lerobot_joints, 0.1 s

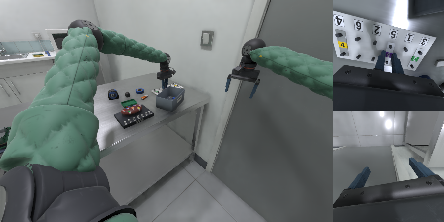R joints 94 8 -79 73 -90 102 -114, 854 157 135, 0 0 -100, 0 100 0, 110. L joints -50 129 26 74 123 -70 81, 850 669 29, 0 0 -100, -98 21 0, 19. Torso joints 451. Camera 132 62 430, 64 53 -56, 63 -77 0
{"right_j1.pos": 94.2, "right_j2.pos": 7.7, "right_j3.pos": -79.1, "right_j4.pos": 73.1, "right_j5.pos": -89.8, "right_j6.pos": 101.8, "right_j7.pos": -114.1, "right_grip.pos": 100, "left_j1.pos": -50.3, "left_j2.pos": 128.6, "left_j3.pos": 26.3, "left_j4.pos": 73.6, "left_j5.pos": 122.9, "left_j6.pos": -69.7, "left_j7.pos": 80.8, "left_grip.pos": 17, "t1.pos": 451.3}

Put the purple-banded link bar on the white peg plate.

{"right_j1.pos": 94.2, "right_j2.pos": 7.7, "right_j3.pos": -79.1, "right_j4.pos": 73.1, "right_j5.pos": -89.8, "right_j6.pos": 101.8, "right_j7.pos": -114.1, "right_grip.pos": 100, "left_j1.pos": -50.6, "left_j2.pos": 128.5, "left_j3.pos": 26.3, "left_j4.pos": 73.7, "left_j5.pos": 122.8, "left_j6.pos": -69.3, "left_j7.pos": 80.9, "left_grip.pos": 0, "t1.pos": 451.3}
